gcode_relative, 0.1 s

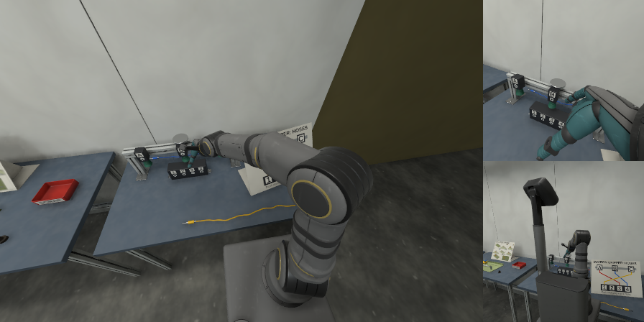R 474 279 319, 1 56 -83, 100 -2 0, 61, tips 13 -11 103, 13 89 104, 5 36 62. Base. Head -9 49. Camera 17 147 783, 65 -10 -75, -15 -99 0

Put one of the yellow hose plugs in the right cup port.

G91 G1 X1.1 Y0.1 Z-0.5 A0.0 B0.2 C0.0 S60.5
M100 (base) -13.3 1.2 0.3
